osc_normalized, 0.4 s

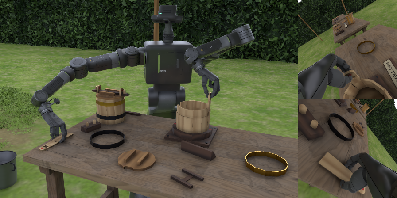R 415 -623 16, 13 -6 -99, 54 84 2, 39, tips 15 19 125, 23 73 126, 6 73 126, -10 40 64, -21 39 57. L 441 139 229, 20 -3 -98, -47 -88 -7, 4, tips 15 -38 125, 23 -56 125, 6 -57 125, -10 -43 56, -22 -42 51. Base. Camera 1738 -306 638, -95 10 -31, 11 99 0

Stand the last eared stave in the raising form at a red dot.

[0.001, -0.002, 0.180, 0.000, 0.000, 0.000, 0.49, 0.000, 0.000, 0.000, 0.004, -0.013, -0.003, 0.000, -0.009, -0.004, 0.001, -0.001, -0.025, 0.002, 0.002, -0.018, -0.014, -0.032, -0.024, 0.052, -0.024, -0.001, 1.00, 0.000, 0.000, 0.000, 0.000, 0.000, 0.000, 0.000, 0.000, 0.000, 0.000, 0.000, 0.000, 0.000, 0.000, 0.000, 0.000, 0.000, 0.000]
